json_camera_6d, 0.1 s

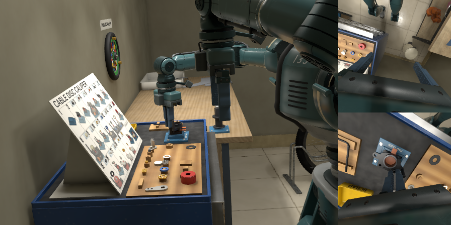R 1 40 1402, 8 96 26, 55 17 -81, 8. L 103 -12 795, 8 96 26, 1 26 -97, 110. Base. Camera 466, -8 -96 -26
{"right": {"position": [0.001, 0.040, 1.402], "rotation": [0.830, -0.208, 0.518, 0.553, 0.174, -0.815], "gripper": 0.008}, "left": {"position": [0.103, -0.012, 0.795], "rotation": [0.997, -0.077, -0.012, 0.008, 0.259, -0.966], "gripper": 0.110}, "base": [0.000, 0.000, 0.000]}

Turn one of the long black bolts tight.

{"right": {"position": [0.001, 0.040, 1.403], "rotation": [0.862, -0.197, 0.467, 0.501, 0.187, -0.845], "gripper": 0.000}, "left": {"position": [0.103, -0.012, 0.795], "rotation": [0.997, -0.077, -0.012, 0.008, 0.259, -0.966], "gripper": 0.110}, "base": [0.000, 0.000, 0.000]}
